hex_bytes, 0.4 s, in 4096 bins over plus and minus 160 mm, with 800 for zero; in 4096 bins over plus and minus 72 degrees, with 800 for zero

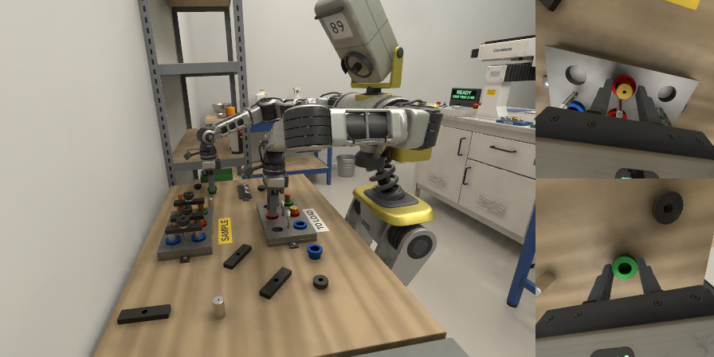R -245 410 1085, 0 100 0, -16 0 99, 39. L -4 387 802, -8 100 -1, -16 0 99, 38. Base. Camera 440, -1 33 94, 100 4 0

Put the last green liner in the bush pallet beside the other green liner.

7EE7ED7BD7FA7FE7FABC58088007B2800800800A77800800800
